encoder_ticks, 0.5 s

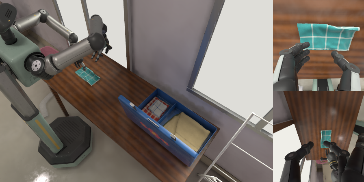R joints 119 37 -119 100 -73 23 -28, 546 -212 359, -1 7 -100, -100 2 1, 27, tips 0 -23 145, 23 102 129, 0 21 146, -23 101 131. L joints 83 15 -114 95 -64 -9 -106, 461 41 103, 1 -2 -100, -9 -100 2, 61, tips 0 46 145, 23 -33 147, 0 -33 147, -23 -33 147. Torso joints 853. Base. Camera -194 -1165 1452, 46 39 -80, 64 -76 0
3407,2472,695,3188,1223,2309,1729,27,0,-23,145,23,102,129,0,21,146,-23,101,131,2997,2218,751,3134,1323,1944,847,61,0,46,145,23,-33,147,0,-33,147,-23,-33,147,853,0,0,2048

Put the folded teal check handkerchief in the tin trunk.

3407,2472,695,3188,1223,2309,1729,27,0,-24,145,23,103,129,0,22,147,-23,103,129,2979,2174,750,3070,1323,1951,853,43,0,37,145,23,-26,147,0,-26,147,-23,-26,147,853,0,0,2048
